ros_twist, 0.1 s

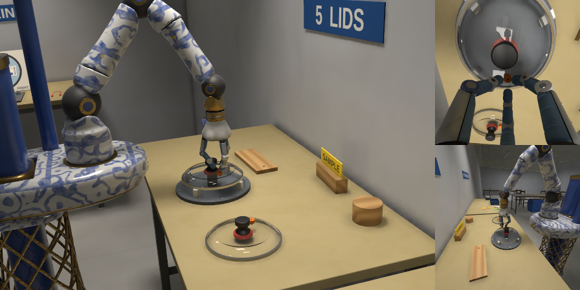R 445 -46 103, 0 0 -100, 93 -37 0, 20, tips 0 -17 147, 15 9 146, -16 10 146. Base. Camera 77 -1407 667, 25 91 -33, 96 -28 -7

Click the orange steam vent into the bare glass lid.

twist: {linear: {x: -0.002, y: 0.004, z: 0.237}, angular: {x: 0.00, y: 0.00, z: 0.00}}
gripper: {position: 0.046}
thumb: {thumb_x: 0.000, thumb_y: -0.043, thumb_z: 0.001}
index: {index_x: 0.036, index_y: 0.021, index_z: 0.000}
middle: {middle_x: -0.037, middle_y: 0.022, middle_z: 0.001}
cmd_vel: {linear: {x: 0.000, y: 0.000}, angular: {z: 0.00}}
